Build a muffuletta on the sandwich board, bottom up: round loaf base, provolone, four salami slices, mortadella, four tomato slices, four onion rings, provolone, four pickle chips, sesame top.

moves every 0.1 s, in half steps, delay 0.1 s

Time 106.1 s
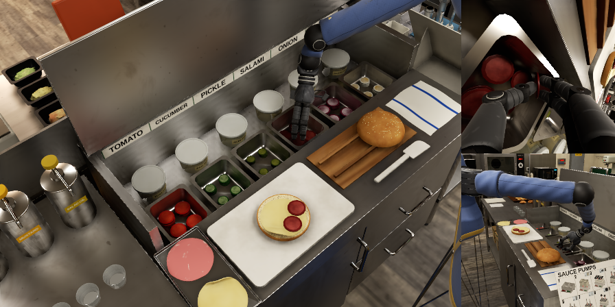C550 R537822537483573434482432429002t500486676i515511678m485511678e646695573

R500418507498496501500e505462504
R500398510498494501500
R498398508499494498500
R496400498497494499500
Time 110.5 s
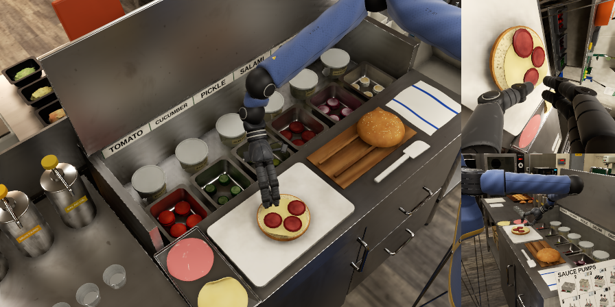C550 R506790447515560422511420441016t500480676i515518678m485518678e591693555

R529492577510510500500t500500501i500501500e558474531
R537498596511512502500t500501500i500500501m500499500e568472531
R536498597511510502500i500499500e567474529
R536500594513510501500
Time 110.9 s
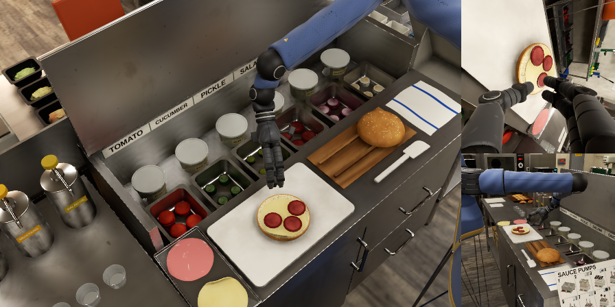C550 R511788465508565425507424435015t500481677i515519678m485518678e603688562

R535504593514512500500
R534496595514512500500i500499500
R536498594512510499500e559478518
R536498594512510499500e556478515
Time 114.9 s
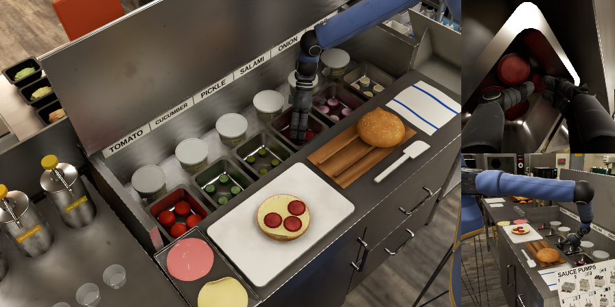C550 R537830540486580442482440422014t500481676i515517678m485517678e640694572

R502480496470502509500
R502476496474502508500
R503476493476500507500
R499476491475500505500
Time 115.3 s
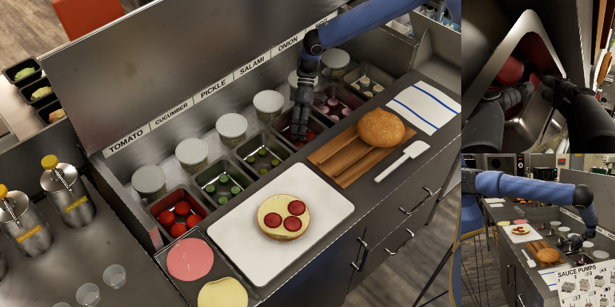C550 R537826539482565426485424437014t500481677i515517678m485517678e643699572

R499478488475500505500
R500480486477500506500
R500480483486500505500
R499482481492500503500
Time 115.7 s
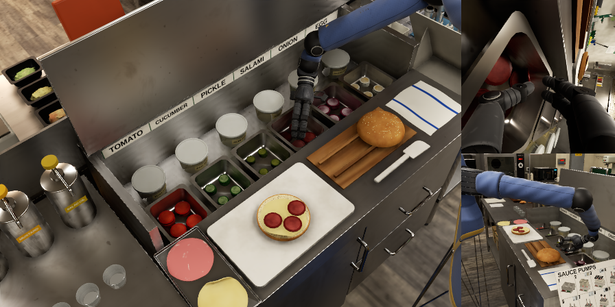C550 R537822537480551416488414450014t500481676i515517678m485517678e642703572

R500486483
R500494486
R499502488504500499500e492496498
R500508493509500499500
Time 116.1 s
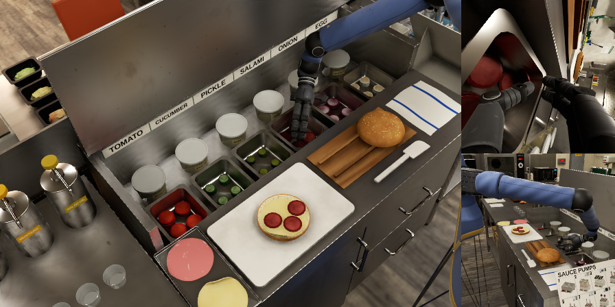C550 R537820534480549415489413452014t500481676i515517678m485517678e644704572

R498512494521500495500
R501518494530500491500
R500518493536500489500
R500518493535500491500
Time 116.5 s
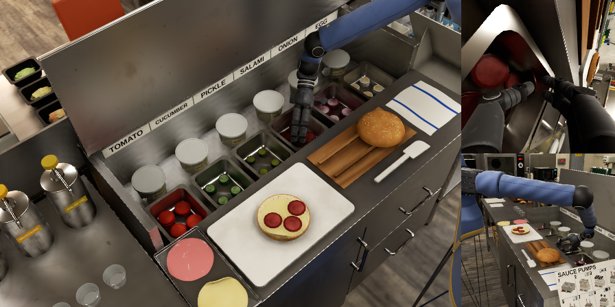C550 R537824534482563425485423438014t500481676i515517678m485517678e644700572

R501510494523500494500
hold
hold
Rt500504500i500496500m500496500
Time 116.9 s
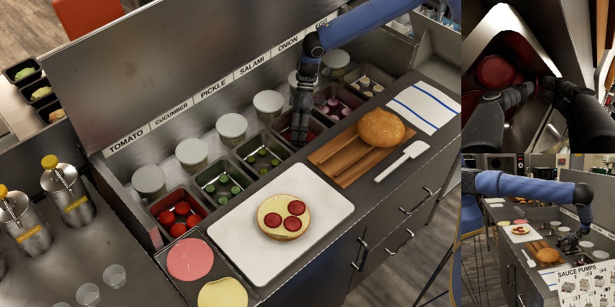C550 R537827533484573434483432429014t500481676i515517678m485517678e643697573

Rt500505500i500495500m500495500
R499496496t500505500i500495500m500495500
Rt500505500i500495500m500495500
Rt500505500i500495500m500495500
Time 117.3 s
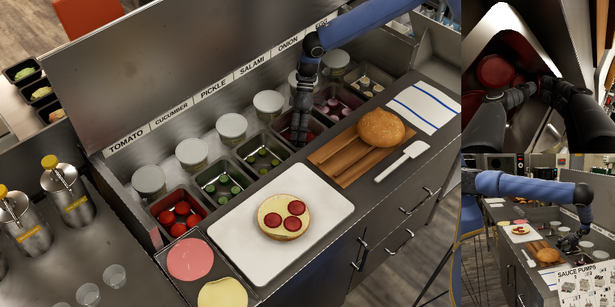C550 R536827533484573434483432429004t500486677i515513678m485513678e643697573

Rt500499500i500500499m500495500
Rt500501499i500499499m500500499
Rm500501499
R502498499
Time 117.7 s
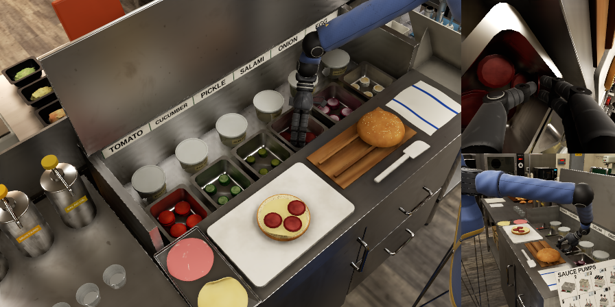C550 R536827533484573434483432429002t500486677i515512678m485510678e643697572

R502496503
R503494508
R504480509m500499500
R503468508
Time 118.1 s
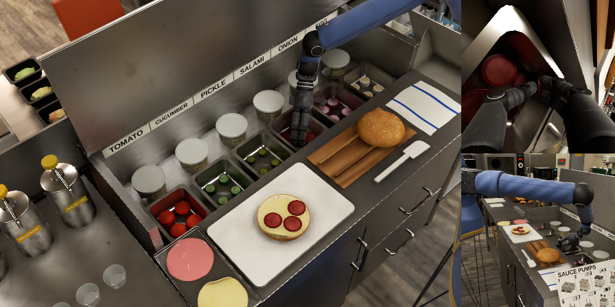C550 R537826535484573434483432429002t500487677i515512678m485512678e643697573

R502474503
hold
R501496497
hold
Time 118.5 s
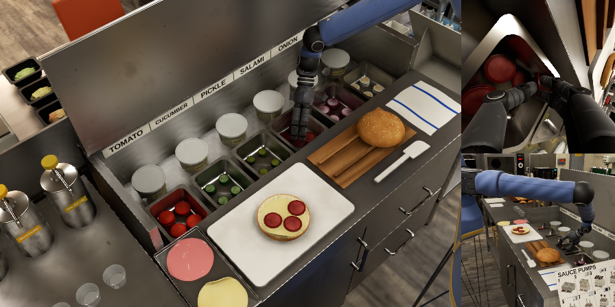C550 R537822536484573434483432429002t500487677i515512678m485511678e645695573

R502490499
R502456503500498500500e499480503
R500420507500496500500e506464501
R498400511498496501500e509460503
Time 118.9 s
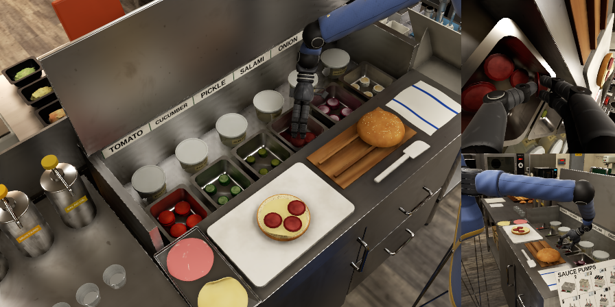C550 R537817537485573434483432429002t500487677i515512678m485511678e645693573

R498400508498494501500e506460501
R497400499497492499500e497462499
R492404488497492499500e493464500
R483418461496490501500
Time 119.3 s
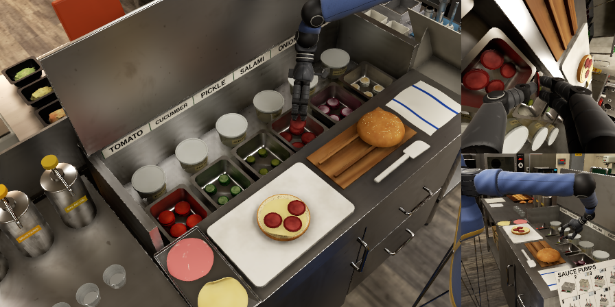C550 R536795538487572432487431429002t500487677i515512678m485511678e649684574

R475438432494488499500
R470464411494486499500
R468484401494486499500
R468496398493488500500e445506494
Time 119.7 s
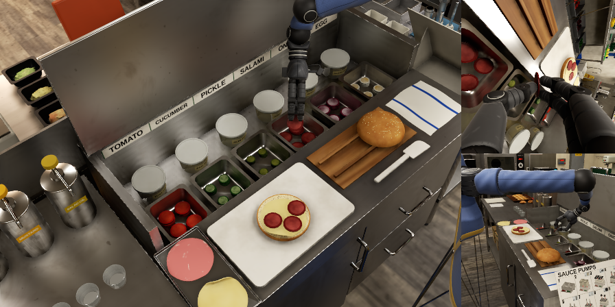C550 R531785523493570429493429430002t500487677i515512678m485511678e644680573

R468496398494488502500
R468498398494488502500
R468498398494490502500
R468498398493490500500e438512487
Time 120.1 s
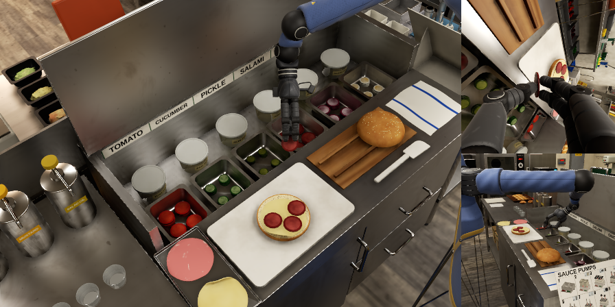C550 R524785500500567426500426433002t500487677i515512678m485511678e632681571

R469500400493490500500
R467498399496488501500
R469498400496488501500
R468498398494490502500
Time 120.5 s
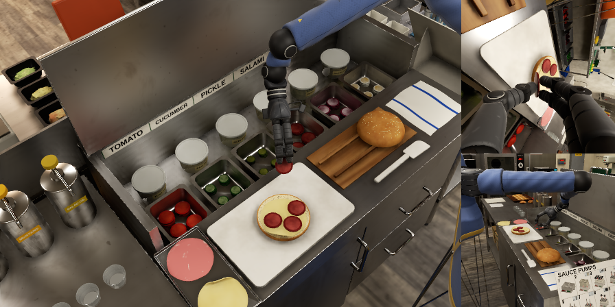C550 R518785478507564424505423436002t500487677i515512678m485511678e618684567

R469500400493490500500e429516474
R470508407494490499500
R473518419496492501500
R486534449498496501500
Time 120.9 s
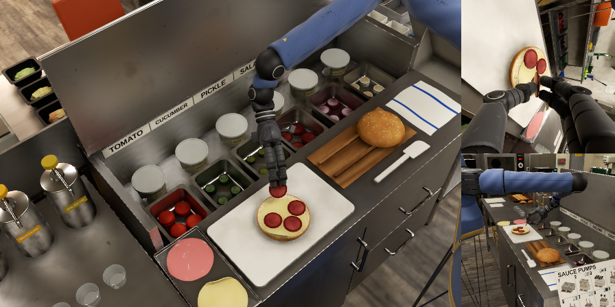C550 R512786457514561422510421440002t500487677i515512678m485511678e602688561

R496544481
R501540497498500501500
R502528499
R503514498
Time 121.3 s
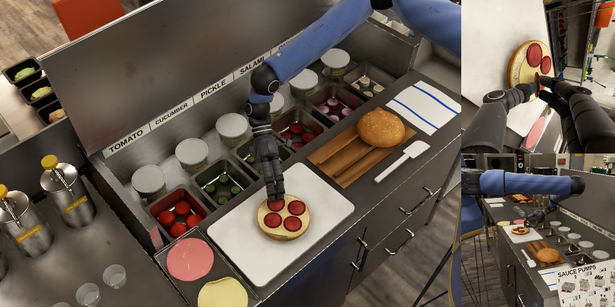C550 R510795453515560421511420441002t500487677i515512678m485511678e596694558

hold
hold
R501496497
hold
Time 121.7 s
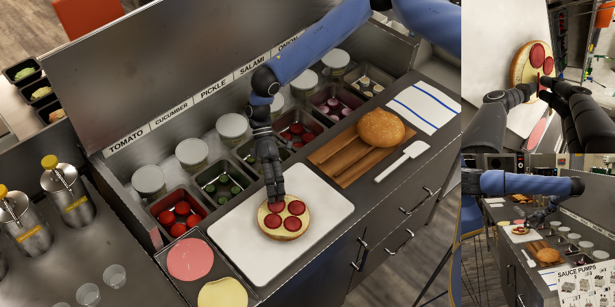C550 R510796453515560421511420441002t500487677i515512678m485511678e596695558

hold
R501496494t500501500
R502492492t500499500i500501500m500501500
R502490492t500498500i500502500m500502500
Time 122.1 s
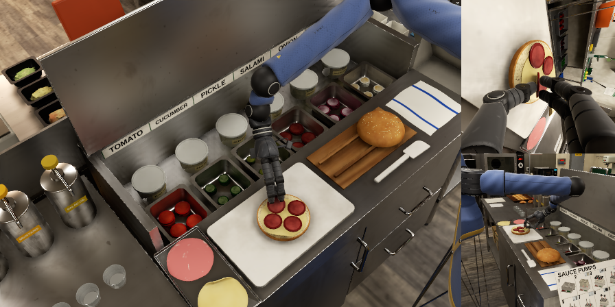C550 R510796453515560421511420441002t500487677i515512678m485511678e596695558

R501490494t500496500i500504500m500504500
R501492502t500495500i500505500m500505500
R500494507t500495500i500505500m500505500
R499496516
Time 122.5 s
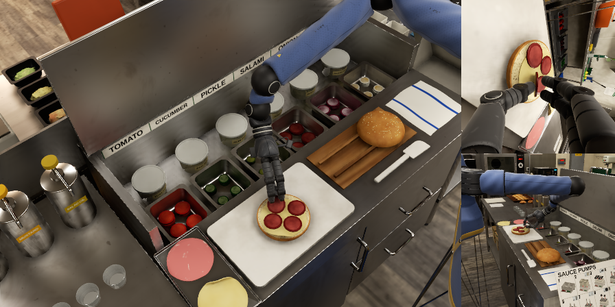C550 R510794453515560421511420441011t500482677i515516678m485516678e596694558

R497496524m500502500
R497492527
R497488524
R498474518e499476503
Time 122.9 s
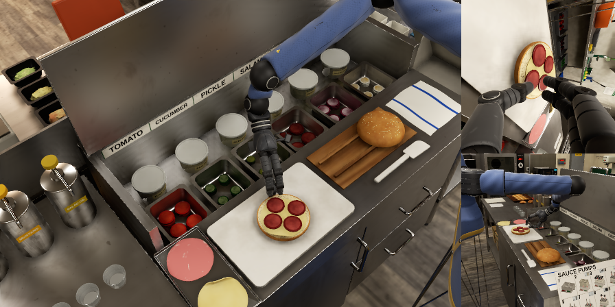C550 R509794459514560421511420441016t500480677i515518678m485518678e597693559

R495462511503500501500
R464466486511504502500
R429484461518508502500t500501500
R409492449524510503500i500499500
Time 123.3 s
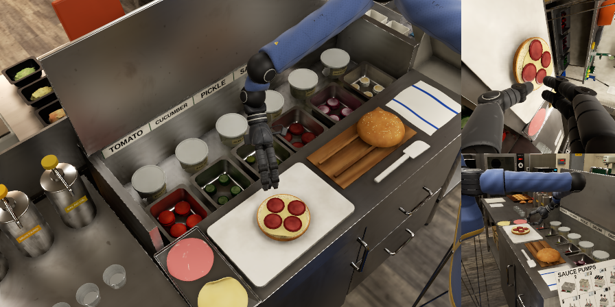C550 R504788459512564424510423437016t500480677i515518678m485518678e596688558

R408496447526512502500
R410494448526512502500e416474449
R413494448527512503500
R410492448527512503500
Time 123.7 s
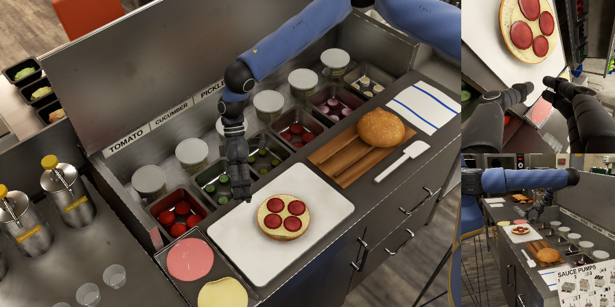C550 R484788448506577436506436424015t500481677i515518678m485518678e579684548

R409494446526512502500
R408494447526512502500
R409494449526512502500e411470406
R415494452526512502500
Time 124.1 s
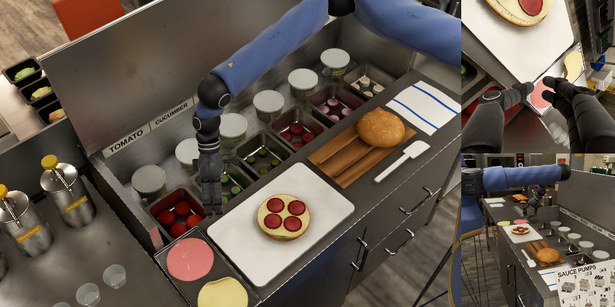C550 R464787437501587451499451413015t500481677i515517678m485518678e560678531

R422494454524510500500
R439496464519508499500
R459496475513506501500
R480498489
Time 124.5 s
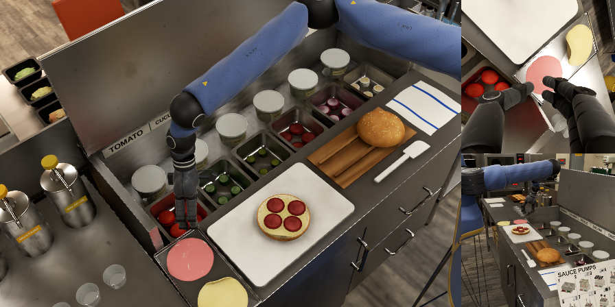C550 R449787428498593464493464407015t500481677i515517678m485518678e544673511

R495496496
hold
R502498496
hold
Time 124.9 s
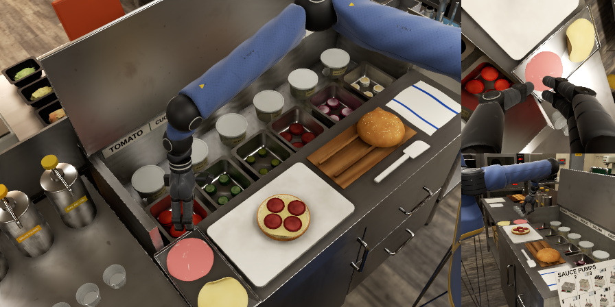C550 R447786427497594465493465406015t500481677i515517678m485518678e542672508

hold
hold
hold
hold
R503498498
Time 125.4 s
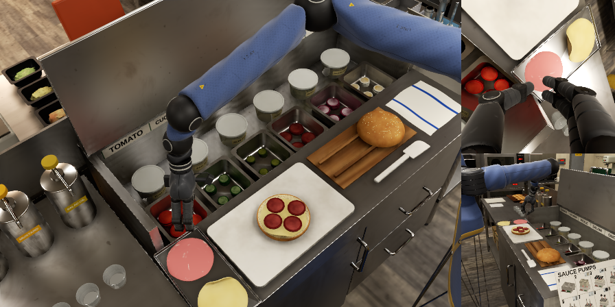C550 R447787427497594466493465406015t500481677i515517678m485518678e542672508

R503498498502500499500
hold
R501498497
hold
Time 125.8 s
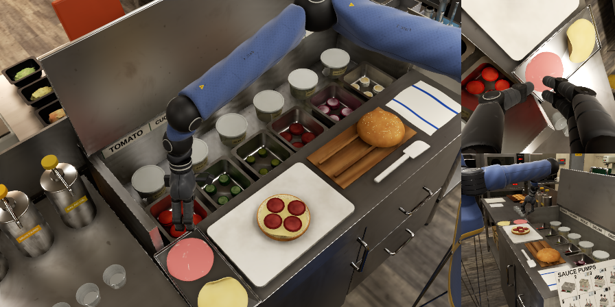C550 R447787427498594466493466406015t500481677i515517678m485518678e542672508

R501502494503500501500t500498500i500502500m500501500
R500512490510500500500
R500524483517500500500t500496500i500505500m500504500
R501530480522500500500
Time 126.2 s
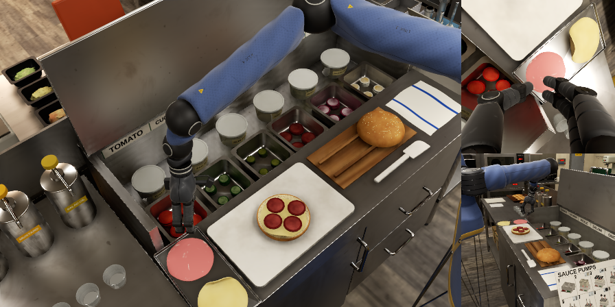C550 R447789426498595470493470405017t500479677i515519678m485519678e541672506

R502534479525500497500t500495500i500505500m500505500
R501536480525502497500
R502536482525500497500t500495500i500505500m500505500e461500420
R502536482525500497500
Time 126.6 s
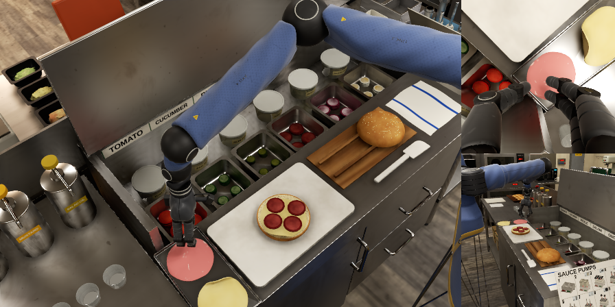C550 R447798423499599487492487401028t500474677i515524678m485524678e534672493

R503536483520500498500
R502536489512500499500
R501532494506500501500
R501522497503500501500
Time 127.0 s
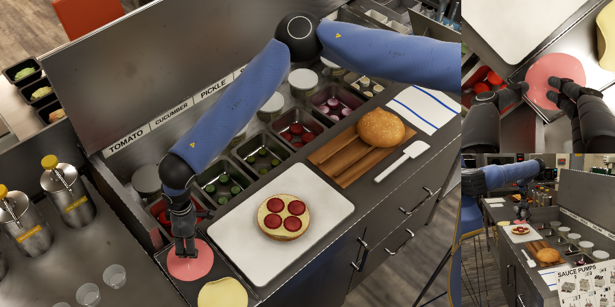C550 R447806421500600499492499400034t500471677i515527678m485527678e529673480

R502512496t500502500i500499500m500499500
R502504496t500506498i500496499m500496499
R501504494t500512496i500492498m500492498
R502504492t500517494i500487497m500487497
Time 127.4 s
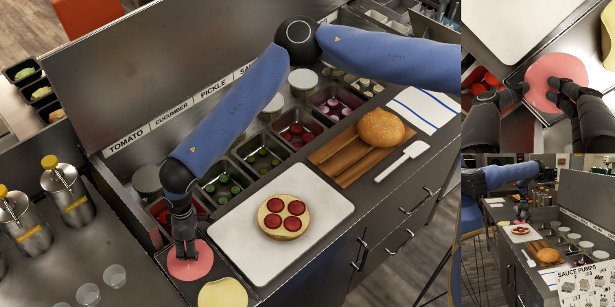C550 R447808420500600499492499400028t500475676i515525677m485525677e528675479

R502502492t500515495i500487497m500487497
R500500493t500511496i500490497m500489497
R500500493t500508498i500492498m500492498
R502498492t500506499i500494499m500493499
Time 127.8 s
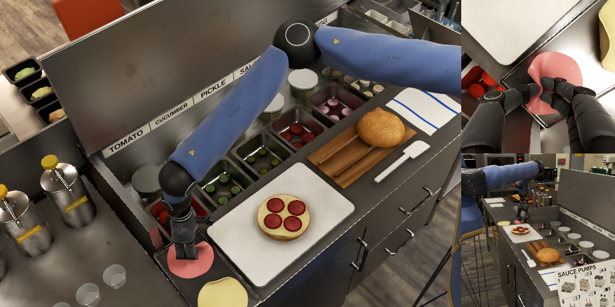C550 R447809419500600499492499400000t500491670i515512674m485512674e528676478

R503496491t500506499i500494499
R502498489t500507498i500493498m500493498
R500498490t500508497i500492498m500492498
R500498490t500509497
